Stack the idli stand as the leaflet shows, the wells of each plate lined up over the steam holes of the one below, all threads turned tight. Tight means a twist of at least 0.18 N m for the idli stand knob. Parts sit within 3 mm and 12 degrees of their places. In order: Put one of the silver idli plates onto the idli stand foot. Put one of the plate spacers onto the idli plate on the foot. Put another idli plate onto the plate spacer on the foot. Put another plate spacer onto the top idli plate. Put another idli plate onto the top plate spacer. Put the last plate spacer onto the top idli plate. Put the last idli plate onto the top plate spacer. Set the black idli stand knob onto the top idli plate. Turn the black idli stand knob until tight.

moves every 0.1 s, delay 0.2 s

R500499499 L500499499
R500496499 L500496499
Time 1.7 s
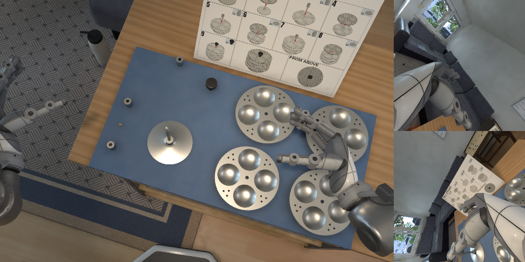C573 R548683302410500543539541583104t509490633i525612635m507613635r489613631e622730207 L424671325562509578578502437104t509510633i525388635m507387635r489387631e341642236

R500490499e500491501 L500490499e501491501
R499481499e500483501 L499481499e500482501
R499475498e500477501 L499475498e500477500
R500474498e501476502 L499474498e500477500
R500476499e500477502 L500475499e501478501
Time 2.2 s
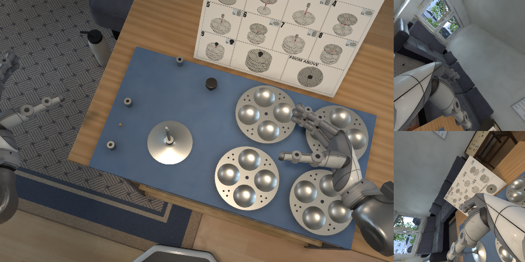C573 R548677302410500543539541583104t509490633i525612635m507613635r489613631e622726208 L424666325562509578578502437104t509510633i525388635m507387635r489387631e341638236

R500481500e499481499 L500481499e502478503
R500489499e498488497 L500489499e502482504
hold
hold
hold
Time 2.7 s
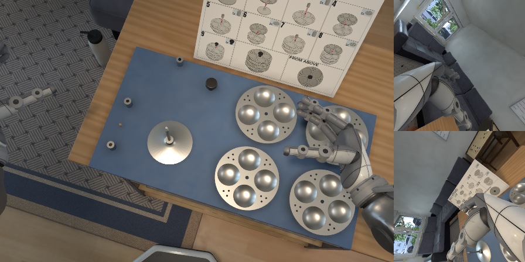C573 R548668302410500543539541582104t509490633i525612635m507613635r489613631e622715207 L424656325562509578578502437104t509510633i525388635m507387635r489387631e341627236

hold
hold
B499503494
B496511479
B492521462
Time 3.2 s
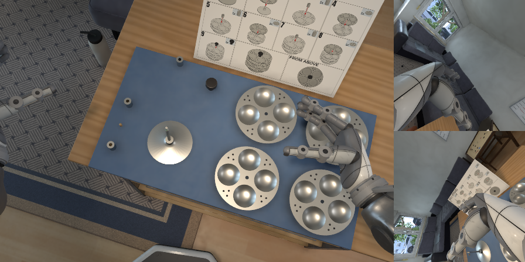C573 R548668301410500543539541582104t509490633i525612635m507613635r489613631e622715207 L424656325562509578578502437104t509510633i525388635m507387635r489387631e341627236

B491526452
B491525453
B493519465
B497509483
hold
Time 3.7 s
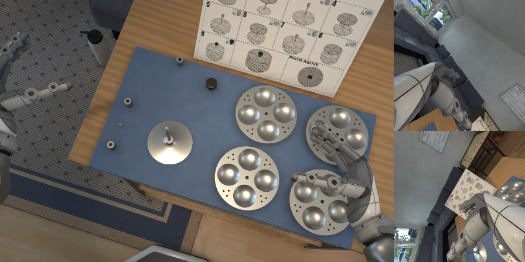C573 R552667288417500555551541576104t509490633i525612635m507613635r489613631e614715186 L433656329573509568568501427104t509510633i525388635m507387635r489387631e339627252

hold
hold
hold
hold
hold
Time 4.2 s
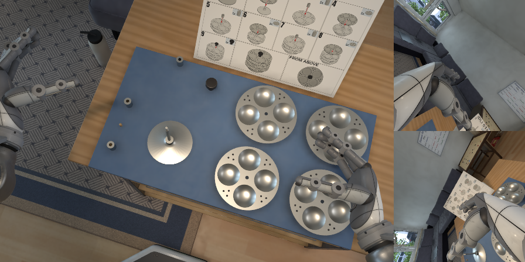C573 R554668287418500557552541575104t509490633i525612635m507613635r489613631e611715182 L436656330574509567567502425104t509510633i525388635m507387635r489387631e339627256

hold
hold
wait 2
Rr500499500
Rr499479500
Ri501500500r499445485
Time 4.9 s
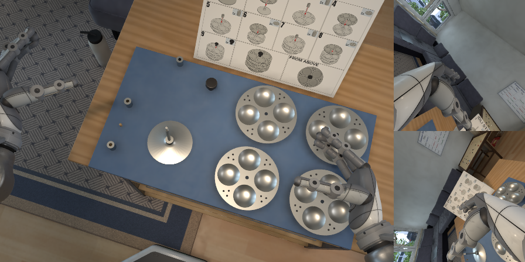C573 R554668287418500557552541575104t509490633i525612635m507613635r489613631e611715182 L435656330574509567567502426104t509510633i525388635m507387635r489387631e339627256

Rr500438458
Rr501458444
Rr502486459
hold
Rr501500495
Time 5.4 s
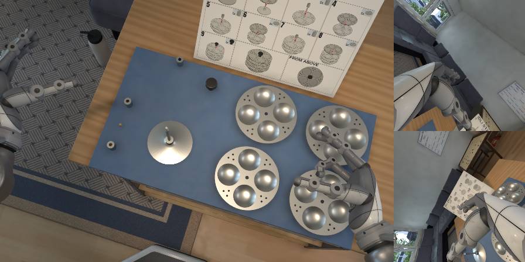C573 R554668287418500557552541575104t509490633i526612635m507613635r488545590e611715182 L435656330574509567567502426104t509510633i525388635m507387635r489387631e339627256

Rr500500498
Li499500500m500507500r500502500
Li496500500m499528494r499521500
Li493500500m499554474r499555485
Li493500500m500554451r500562458
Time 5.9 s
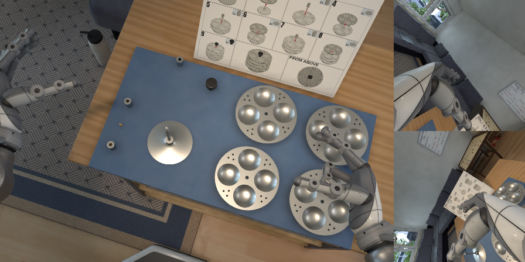C573 R554668287418500557552541575104t509490633i526612635m507613635r489543571e611715182 L435656330574509567567502426104t509510633i524387635m506393635r489389631e339627256

Lm501531458r501542445
Lm501509478r502514459
Lm501502492
Lm500501494r501500494
Lr500500498
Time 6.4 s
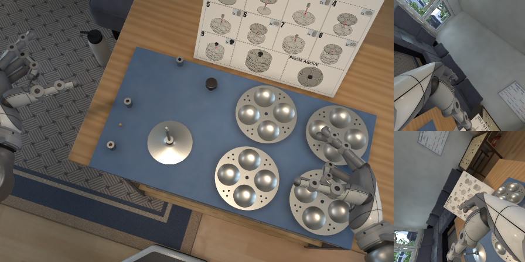C573 R554668287418500557552541575104t509490633i526612635m507613635r489543571e611715182 L435656330574509567567502426074t509510633i517388634m506452585r489457575e339627256

Lm500500498
hold
L498500499
L496500500500499501500
L493501500499498502500
L490502501499498503500
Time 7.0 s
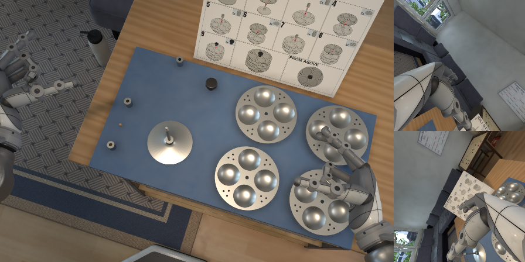C573 R554668287418500557552541575104t509490633i526612635m507613635r489543571e611715182 L435656330574509567567502426074t509510633i517388634m507453580r489457571e339627256

L487504501498497504500
L484505502497497504500e494502491
L483506502497497504500
L482507501497497505500
L481511501495496505500
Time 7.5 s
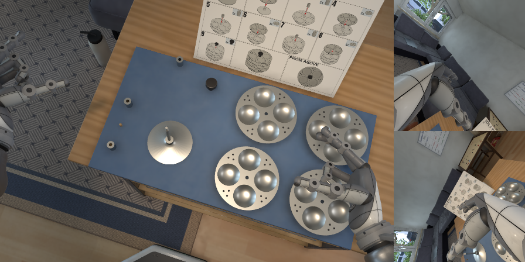C573 R554668287418500557552541575104t509490633i526612635m507613635r489543571e611715182 L429659331570516569570503429074t509510633i516388634m507453580r489457571e336629252

L482513501494497505500
L483515501493498504500e490516492
L486517500492499504500e489520494
L490519499492501504500e490523496
L495523498491503503500e492525499
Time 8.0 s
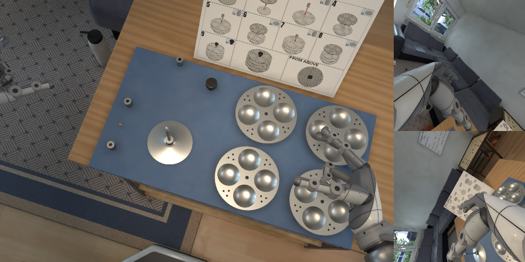C573 R554668287418500557552541575104t509490633i526612635m507613635r489543571e611715182 L419666332565528571573503432074t509510633i516388634m507453580r489457571e330636247

L502525497490505502500e494527503
L509525496490507502500e495530507
L516525495490510502500e498533511
L524525493490512502500e500534516
L532524490491515501500e506531521
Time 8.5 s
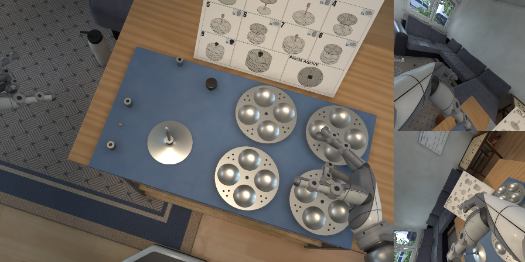C573 R554668287418500557552541575104t509490633i526612635m507613635r489543571e611715182 L419679331567543561569495428074t509510633i516388634m507453580r489457571e325650247

L540521488492518501500e509529525
L545518485492520501500
L550515482493522502500e516526533
L553511478495524502500e521522535
L554508475496525502500e524515536
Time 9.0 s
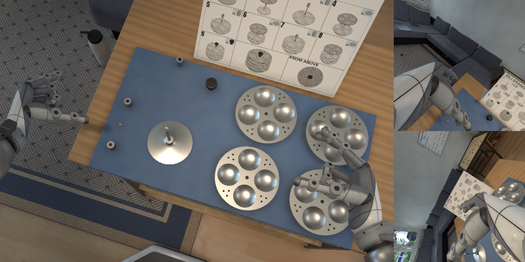C573 R554668287418500557552541575104t509490633i526612635m507613635r489543571e612715182 L438692325579553532546483413074t509510633i516388634m507453580r489457571e329667259

L553506471497526503500e525509536
L551504468498526504500e528505537
L547502467499525504500e531502536
L544501466500525504500e531498534
L539501465502524504500e531492531
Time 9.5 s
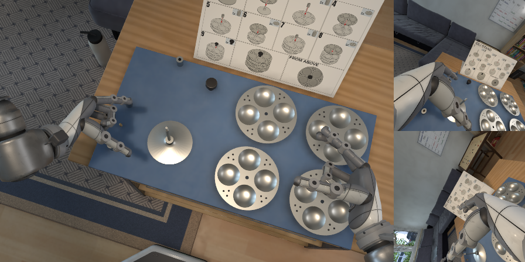C573 R554668287418500557552541575104t509490633i526612635m507613635r489543571e611715182 L467698310580559491505478402074t509510633i516388634m507453580r489457571e342675279

L534501465502523505500e532490529
L528501467502522505500e531489524
L524501469503520505500e529486522
L519502472503517505500e528486519
Re501501503 L515503475503515505500e525487516
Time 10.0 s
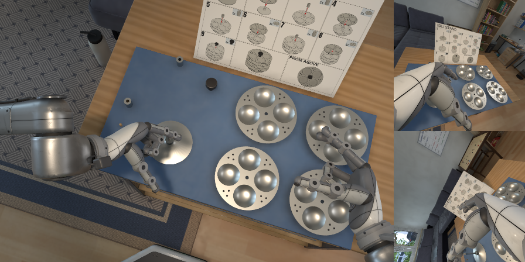C573 R554668287418500557552541575104t509490633i526612635m507613635r489543571e611715182 L487699291563567461465479409074t509510633i516388634m507453580r489457571e359670295

L512501479503514504500e522486513
L509502482502512504500e519489510
L506501485502509503500e517489508
Re499500501 L504502488502507503500e512491506
L502500492501505502500e507493504
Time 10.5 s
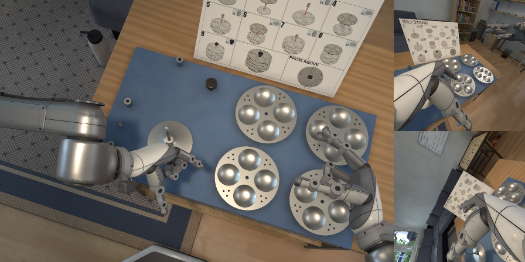C573 R554668287418500557552541575104t509490633i526612635m507613635r489543571e612715182 L494701278544574449443480421074t509510633i516388634m507453580r489457571e372663303

L501501495500503501500e505498502
hold
hold
hold
hold
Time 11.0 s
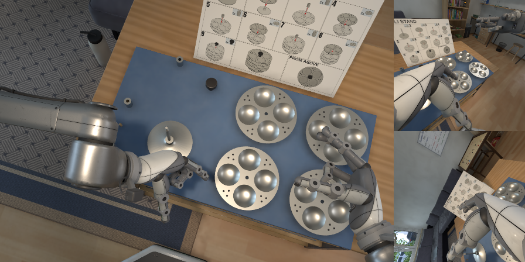C573 R554668287418500557552541575104t509490633i526612635m507613635r489543571e611715182 L496702274538576447437479425074t509510633i516388634m507453580r489457571e376659305

hold
L498499499
hold
L498499498
hold
L499499499
hold
R500507499496501499500t501505501i500496501m500497500 L501502500t501495501i500508502
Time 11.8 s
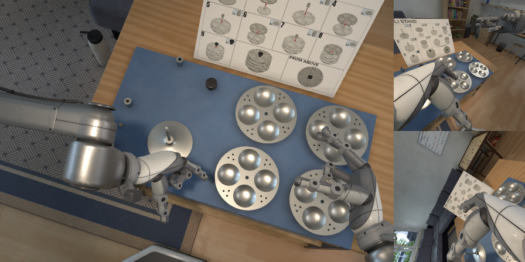C573 R554668287418500557552541575104t509490633i526612635m507613635r489543571e611715182 L495702274538576447437479425074t509510633i516388634m507453580r489457571e376659305

R503520498490502497500t501509501i500493501m500493500 L504507500t502491501i500512502
R506534498484503494500t502511500i500490500m500490500 L506511500t502489501i500513501
R508543498479503493500t502510500i500490500m500489500 L507512501t502490500i500511500
R508550498476504492500t502509500i500491499m500490500 L508514501t502491500i500509500
R509555499473504491500t502509500i500491500m500490500 L509517501t502491500i500510500
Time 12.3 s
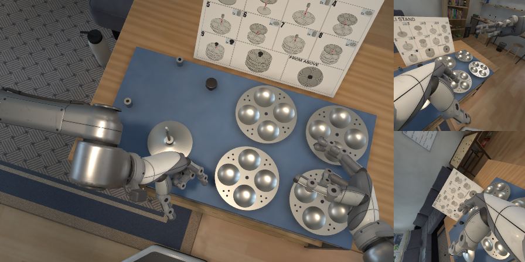C573 R556679287420514558556550566086t510501634i526602636m507604635r489543571e613712179 L497705274538576447437479425056t510499634i517402636m507453580r489457571e378661306

R510557499472505490500t502510500i500490500m500490500e508480515 L510519502t502490500i500510500
R510558499472505489500t502511500i500490500m500489500e505485523 L511520502t502490500i500510500
R510558499472504489500t502510500i500489500m500489500e502490529 L511521502t502491500i500510500
R510556500472504490500t502509500i500489500m500489500e499495534 L511522502t502491500i500505500
R507552500474504491500t501509500i500489500m500489500e495501535 L511521502t501492500i499504500
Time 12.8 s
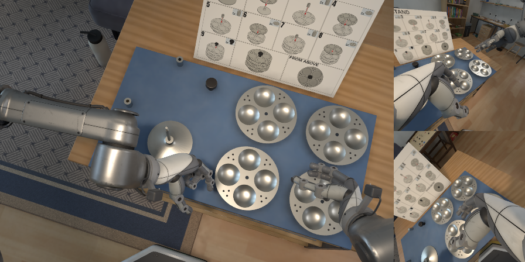C573 R562712286430553547570565531054t513516634i526586636m506587635r489543571e618702183 L503716275538576447437479425033t513484634i517417636m507453580r489457571e384669308

R503547500478504492500t501509500m500489500 L511521502t500499500i500507499
R499538500485503494500t501508500i500494500m500495500 L511521502t501487497i502520495m500500497r500499497
R495529501t500502500i500496500m500496500 L511521502t500499500i500500499m500500501r500499500
R494519500t500503500i500497500 L510520501i499493501m500500501r500500501
R497508499t500505499i499496499m500496499r500500499 L509519500t499504501
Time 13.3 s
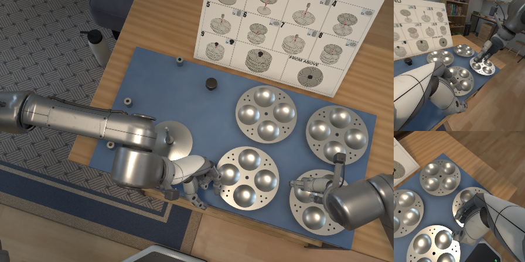C573 R565738286440575526578562502027t515529634i526572636m506572635r489543571e616703197 L510728277538576447437479425012t515472633i518434633m507453578r489456570e391677310

Rt500500501i500499500m500499500r500501500 L507518501
Rt500500501r500500501 L504516501
Rt500499500r500500501 L502514500
L501513499
L500512500
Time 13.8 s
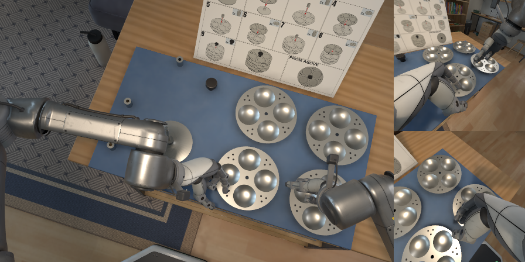C573 R564742286440576526579562502023t515531635i526570636m506570635r489544572e615705198 L514738278538576447437479425020t514475634i516423635m507453580r489457572e395685309

L500510500
L499507499
L499503499
hold
hold
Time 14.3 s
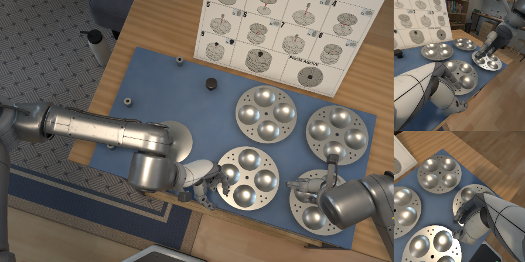C573 R564742286440576526579562502023t515531634i526570636m506570635r489543572e615705198 L515743278538576447437479425020t514475634i516423635m507453580r489457572e396689309

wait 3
R498498499
hold
hold
L499499499
hold
L499500499
R496501499 L498507498
R494502499 L497515498
R493503500 L497516498
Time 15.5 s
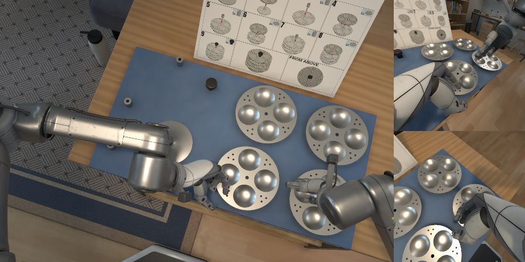C573 R563742286440576526579562502023t515531634i526570636m506570635r489543572e615705198 L515743278538576447437479425020t514475634i516423635m507453580r489457572e396690309

R493502500 L498513499
R490503501 L498511499
R486504502 L498510499
R484505503 L499506500
R484504503
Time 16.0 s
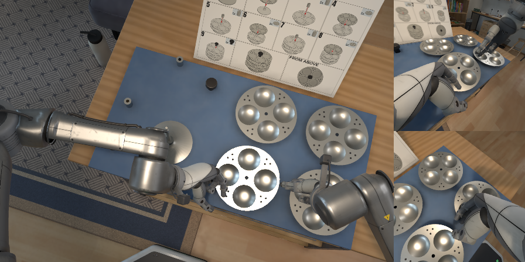C573 R560744286440576526579562502023t515531634i526570636m506570635r489543572e613707200 L514751277538576447437479425020t514475634i517425635m507453580r489457572e395694307

R485504503 L499502499i499496501
R486503502 Li499495501
R492501501 Li498494501
Li498493501
hold
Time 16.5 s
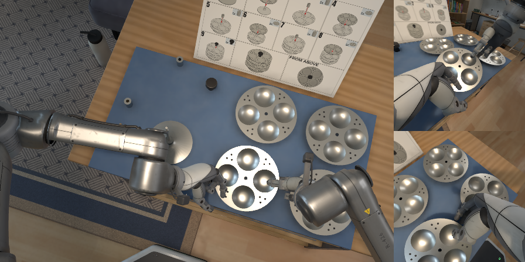C573 R552746288440576526579562502023t515531634i526570636m506570635r489543572e610710205 L514752278538576447437480425019t514475634i517427635m507453580r489457572e395695307

Li497492501
Rt501507501i499493500m500493500
Rt505526494i498484495m499484493 Li497491501
Rt508537482i498484494m499484492
Rt508537479i497484493m499485491 Li497490502
Rt508535477i497485493m500486491
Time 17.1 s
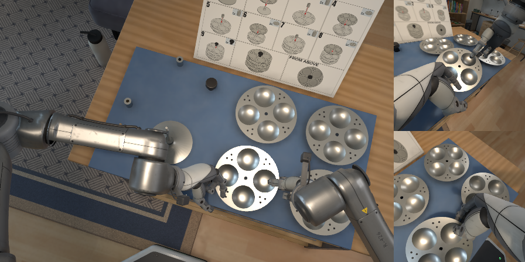C573 R551746288440576526579562502000t518544633i524559633m506559632r489543572e610710205 L514752277538576447437480425019t514475634i517426635m507453580r489457572e395695307

Rt508534476i498485492 Li497490501
Rt508534476
Ri498484492 Li497490501
Li497490501
Li497489501
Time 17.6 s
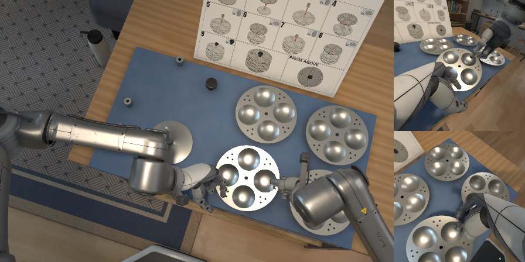C573 R551746288440576526579561503000t518547630i525559632m502557630r489543572e610710205 L514751277539576447437480425020t514475634i516425635m507453580r489457572e395695307

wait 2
L496490498
R501498500499500501500 L491475498500499501500
R499489500498500504500e499501503 L484460502501495500500
R497479500498501507500 L477453507502490499500i501505499
R492468502498501508500 L471455515503487499500i502508499e471470497
R488459504498501507500e502482519 L468460522503487499500i502508499e467467494
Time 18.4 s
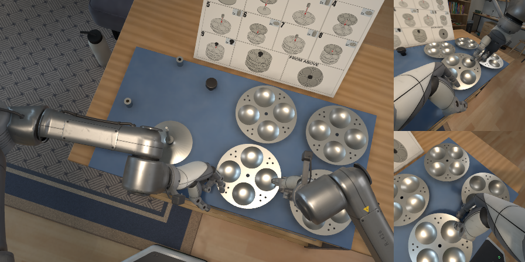C573 R552745288438575525577563502000t519548629i524561633m502556630r489543572e610710206 L511742278540576449439480423025t514475634i514414636m507453580r489457572e391689307

R483455508499501505500e504471526 L466467529503487499500
R479455510499501504500e503464531 L465473534503487499500
R472460512499500504500e496469536 L464475536503487499500
R466467515499500504500e491474538 L464477536503487499500
R460478518499501504500e484484540 L464482536503487499500
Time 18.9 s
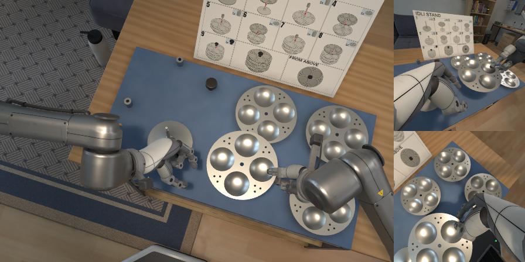C573 R544724291431568525570571498000t519548629i524561633m502556630r489543572e611699216 L494723292552578465460486409021t514475634i516423635m507453580r489457572e372674303

R456488520499501504500 L463489538503487499500
R454496521499501504500 L463497538503486499500
R453499521500501504500 L463505538503486499500
R454500520500501504500 L464514537503487499500
R457500518500501504500 L466520536503487499500
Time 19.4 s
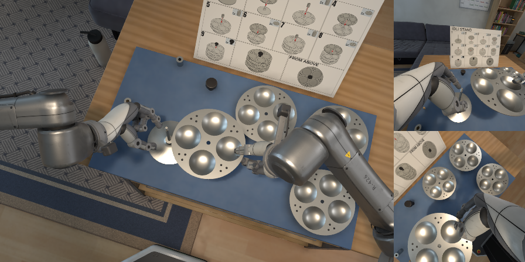C573 R523714301427565524565575495000t519548629i524561633m502556630r489543572e601692238 L475715313560578483483492402021t514475634i516423635m507453580r489457572e354664291

R465500515500501504500 L467524534504486499500
R474500511 L469527532504486499500
R487499505 L475530525503488500500
R497499500 L482531518502491500500e499517499
L490528511
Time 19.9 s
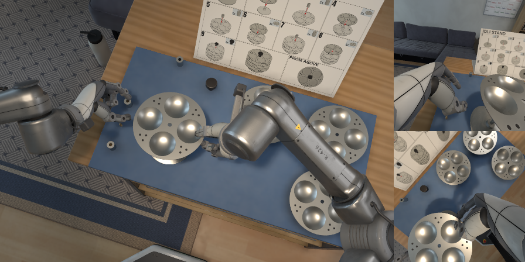C573 R501715311424561524561579493000t519548629i524561633m502556630r489543572e587693252 L456726334564577503507497400021t514475634i516423635m507453580r489457572e345667283

R502499499500500502500 L496524504
L499515501
R500499499 L501505499
R500499498501500500500
hold
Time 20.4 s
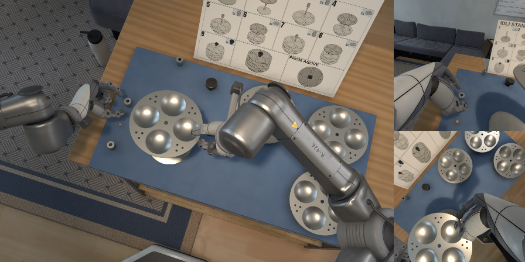C573 R500715312424560524560580493000t519548629i524561633m502556630r489543572e586694253 L451740340564577509515499401021t514475634i516423635m507453580r489457572e345674282

hold
hold
hold
R502499499 L501498499
L502498499
R502499498
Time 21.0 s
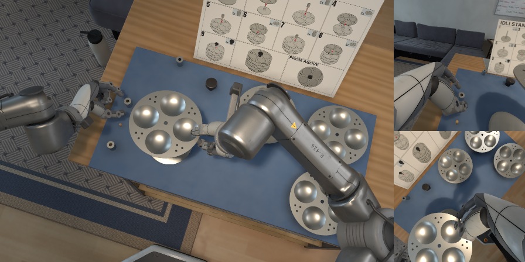C573 R500715311424560525560579494000t519548629i524561633m502556630r489543572e586694253 L451740340564577509515499401021t514475634i516423635m507453580r489457572e345674282

hold
hold
hold
R500502499503499499500 L503505507
R499506499506499497500e499505499 L506511514
R499509499506499497500e499507498 L506516512
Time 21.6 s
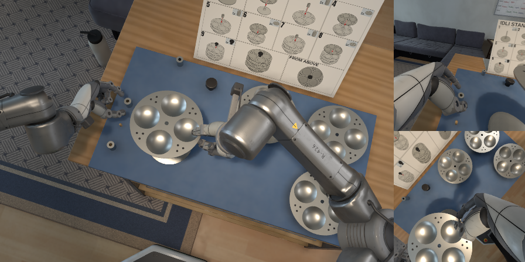C573 R501715311424560525560579494000t519548629i524561633m502556630r489543572e586694252 L451740340564577509515499401021t514475634i516423635m507453580r489457572e345674282

R499510498504500498500 L503518506
R500510497502500499500 L501518501
R501510498 L500516499
R501508499 L500510498
R501507499
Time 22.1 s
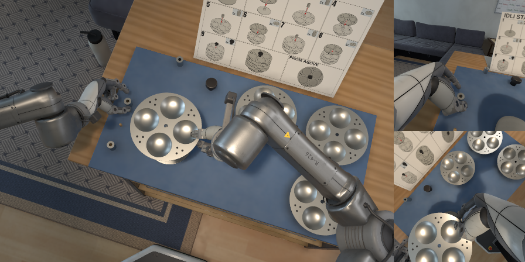C573 R500720311426561528564577500000t519548629i524561633m502556630r489543572e586696251 L453749345564577509515499401021t514475634i516423635m507453580r489457572e349681285

R501506499
R501506498
hold
hold
R500499499
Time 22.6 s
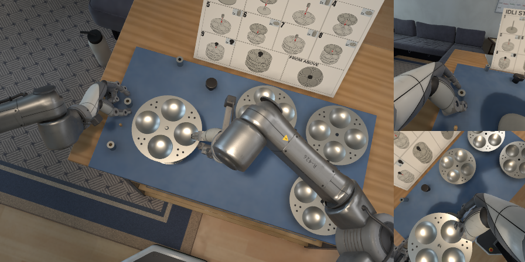C573 R500725312426561528564577500000t519548629i524561633m502556630r489543572e587699250 L453751345564577509515499401021t514475634i516423635m507453580r489457572e349683285

hold
hold
hold
R501512498 Lt500498500i500503500
R501526498 L500499499t501495500i500506500
R501535499 Lt501491500i500509500
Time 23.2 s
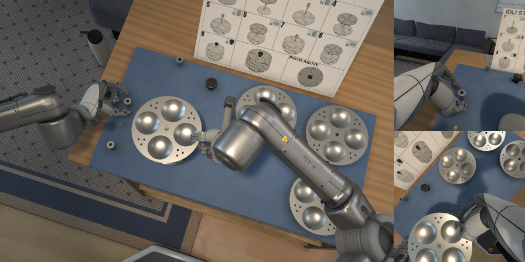C573 R500725312426561528564577500000t519548629i524561633m502556630r489543572e587699250 L453751345564577509515499401021t514475634i516423635m507453580r489457572e349683285

R501536499 Lt500496499i500504499
R501534498 Lt501483495i502517495m500500498r500500497
R501528498 Lt500500501i500502500m499500500r500500499
R501520499e497514493 Lt499504501i499496501m500500501r500500501
R501514499 Lt500489496i502511496m500500499r500500499
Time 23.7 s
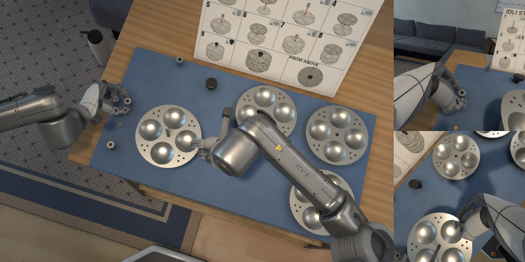C573 R500742311426561528564577500000t519548629i524561633m502556629r489543572e586708245 L453752345563577509515499401006t516465633i517433634m507453580r489457571e349683285

Lt503470488i505529488m500500496r500500497
R501501498 Lt504466485i506532485
Lt504466485i506532484m500500497r500500497
Lt503468486i504530485m500500497r500500497
Rt505522485m505484490 Lt503471488i505527488m500500497r500500497
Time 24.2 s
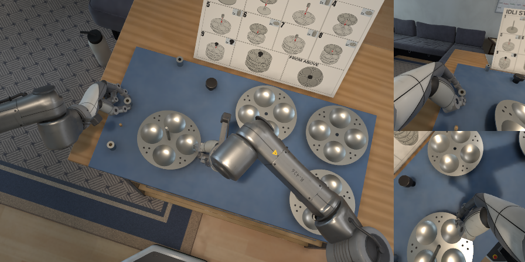C573 R500749311426561528564577500000t520554626i524566635m501557631r489543572e586712243 L453752345564577509515499401003t516464633i518436634m507453576r489457568e349683285

R500500499t504520486i498479491m505485490 Lt502475490i504524490m500500497r500499497
Rt502509495i499490497m502493496 L500492499t502479492i503520492m500500497r500499497
Rt500499500i499500500m500500501 L501482499t501483494i502516494m500500497r500499497
R501499499i500501500m500501500 L502476498t501487496i500513496m500500497
Rt500499500 L504475496t501489497i501510497m500499497r500499498
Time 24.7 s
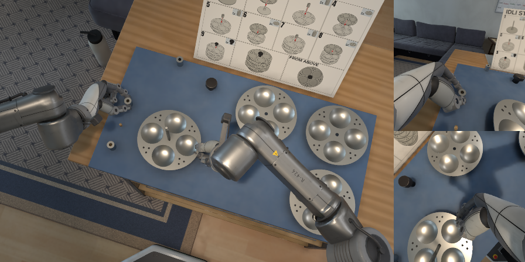C573 R500749311426561529564577500000t521557624i524567635m501560632r489543572e586712243 L453751345564577509515499401004t516464633i519436634m507453572r489456563e349682285

R507499497 L511475490500503500500t501490497i502509497
R515499494t499496503m501500500 L520475482500506500500t500492498i501508498m500499499r500498499e505487507
R520496493500500499500t498491505m501502501 L527471476500508500500t501492498
R520490493500499499500m502502501 L530466473500510500500t501491497i501509497
R520480495500498499500t498491504i501500500m502502501 L530464472500511500500t501492498i501508497
